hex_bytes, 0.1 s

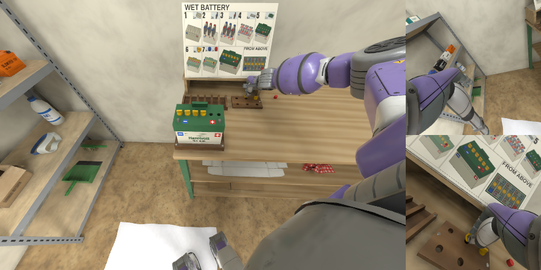R 237 467 625, 0 98 21, 1 -21 98, 0, tips 15 38 124, 16 54 125, 6 44 66, -10 41 58. L -480 273 -15, 0 100 0, 46 0 -89, 96, tips 15 12 123, 21 -106 124, 4 -106 125, -13 -107 122. Base. Head -27 53. Camera 1368, 0 80 60, 100 0 0

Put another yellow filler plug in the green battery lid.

8517C077981A83F6D5FFF800800800800800800800800800800800800800800800800800800000800800800800800800800800800800800800800800800800800
